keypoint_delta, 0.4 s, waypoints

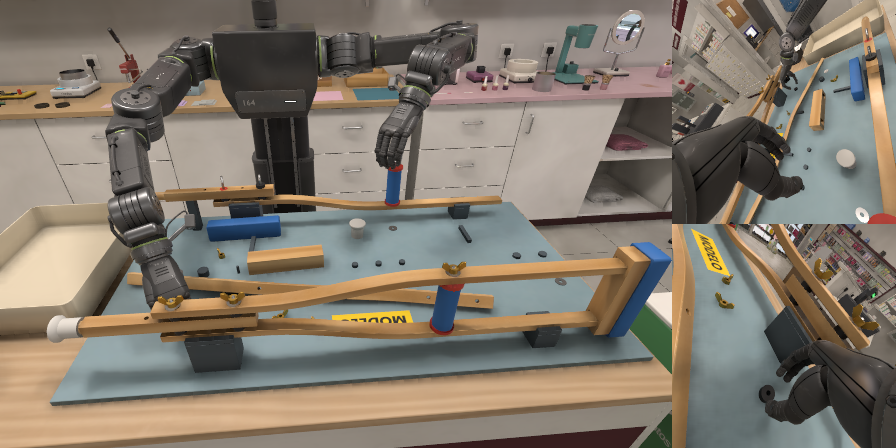R -277 504 465, 0 100 0, 56 0 -83, 32, tips 13 17 104, 20 61 105, 6 62 105, -9 34 56, -18 33 50. L 111 328 741, -1 100 0, 65 0 76, 31, tips 13 -17 105, 18 -61 105, 4 -61 106, -10 -61 103, -23 -63 92. Base. Camera 551, -1 55 83, 100 1 0

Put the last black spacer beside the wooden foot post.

R499524501500500504505500497t500500500i500500500l501500499 L500500500502500503496500496t500500500m500500500l500500500 B500500500
